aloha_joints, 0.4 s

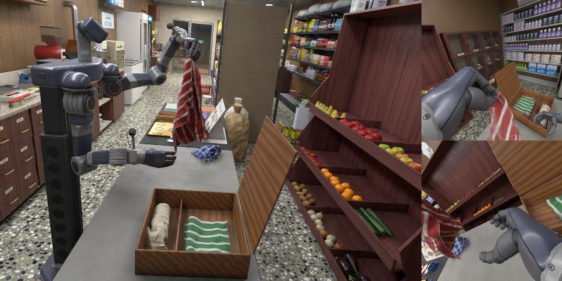R joints 100 -5 -61 114 70 -84 14, 437 -181 237, 24 94 -26, 97 -25 0, 70, tips 15 4 124, 21 89 125, 4 89 125, -13 90 122, -27 91 108. L joints 39 103 -35 69 108 -80 18, 515 103 648, -1 -66 -75, -78 47 -41, 0, tips 11 -41 124, 20 -50 125, 5 -47 126, -12 -47 121, -28 -49 109. Torso joints 629. Base. Camera 584 -1406 745, 4 94 -33, 100 -2 8
[0.681, 1.794, -0.605, 1.197, 1.891, -1.397, 0.307, 0.00, 0.011, -0.041, 0.124, 0.020, -0.050, 0.125, 0.005, -0.047, 0.126, -0.012, -0.047, 0.121, -0.028, -0.049, 0.109, 1.737, -0.086, -1.060, 1.982, 1.220, -1.463, 0.244, 0.73, 0.015, 0.004, 0.124, 0.021, 0.089, 0.125, 0.004, 0.089, 0.125, -0.013, 0.090, 0.122, -0.027, 0.091, 0.108, 0.629, 0.000, 0.000, 0.000]

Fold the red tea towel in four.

[0.623, 1.817, -0.579, 1.079, 1.930, -1.496, 0.074, 0.00, 0.017, -0.061, 0.116, 0.019, -0.036, 0.120, 0.005, -0.041, 0.123, -0.012, -0.047, 0.121, -0.028, -0.049, 0.109, 1.738, -0.086, -1.059, 1.982, 1.220, -1.463, 0.244, 0.73, 0.015, 0.004, 0.124, 0.021, 0.090, 0.125, 0.004, 0.090, 0.125, -0.013, 0.090, 0.122, -0.027, 0.091, 0.108, 0.629, 0.000, 0.000, 0.000]
